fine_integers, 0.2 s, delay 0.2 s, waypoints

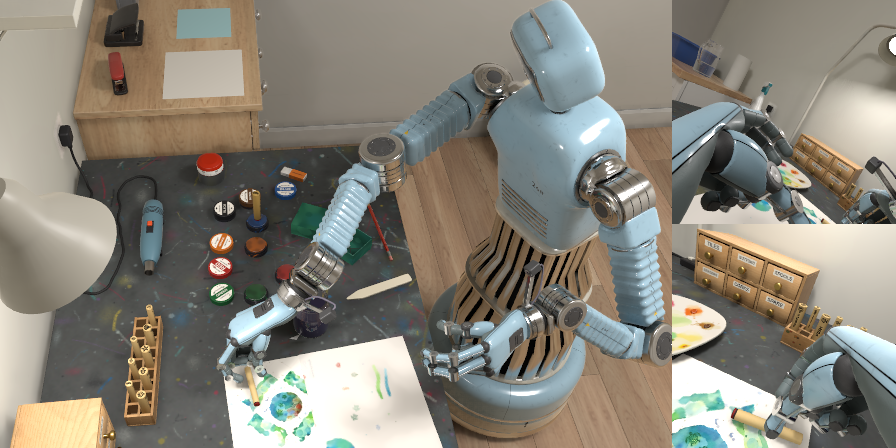R 846 48 46, 6 34 -94, 96 -26 -3, 6, tips 17 67 127, 17 109 127, 6 70 81, -9 63 72, -21 61 63. L 559 225 160, 57 -76 -31, -82 -52 -23, 75, tips 16 -43 128, 26 -135 127, 6 -135 127, -9 -63 71, -21 -61 63. Camera 1113 693 1216, -38 -56 -74, -84 53 4
84553,4786,4607,-22951,-17419,-3757,579,1670,6726,12652,1667,10942,12715,594,6966,8149,-924,6283,7161,-2060,6062,6260,55935,22490,16033,18921,-12514,15455,7530,1639,-4330,12756,2568,-13499,12701,632,-13521,12715,-942,-6346,7149,-2085,-6094,6250

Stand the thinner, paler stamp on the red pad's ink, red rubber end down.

84552,4788,4407,-22934,-17405,-3708,351,1609,6837,12639,1753,10961,12712,617,6864,8092,-935,6285,7157,-1966,6070,6294,55898,22474,16046,18923,-12517,15456,7503,1627,-4199,12739,2571,-13479,12703,636,-13563,12727,-951,-6346,7133,-2030,-6111,6173
